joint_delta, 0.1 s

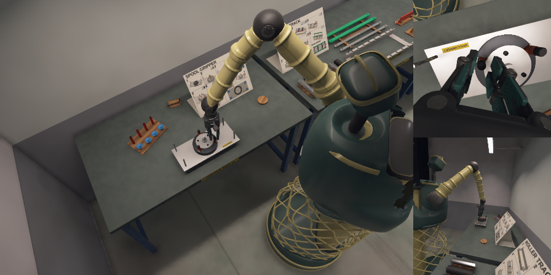R joints 139 1 15 112 -6 -30 -94, 665 -71 990, -6 12 -99, 94 35 -1, 25. Torso joints 707. Base. Camera 274 723 2289, 27 -49 -83, -93 -34 -11

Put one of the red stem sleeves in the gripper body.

R520505504501500479503500 B500500500
